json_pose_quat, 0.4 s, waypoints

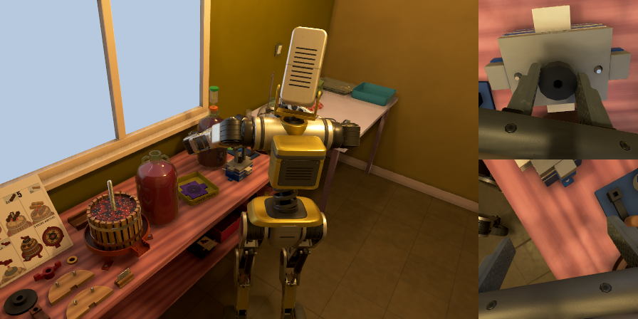R 509 -18 181, -21 39 -90, 88 48 0, 103. L 421 140 99, -6 -4 -100, -51 86 0, 38. Base. Camera -1074 324 999, 85 -10 -52, -8 -99 7
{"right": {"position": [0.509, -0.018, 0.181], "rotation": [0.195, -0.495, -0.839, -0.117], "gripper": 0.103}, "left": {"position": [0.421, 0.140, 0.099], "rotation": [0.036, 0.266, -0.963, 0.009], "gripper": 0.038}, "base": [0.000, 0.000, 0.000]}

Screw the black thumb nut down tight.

{"left": {"position": [0.422, 0.142, 0.098], "rotation": [0.036, -0.182, -0.983, -0.007], "gripper": 0.028}}
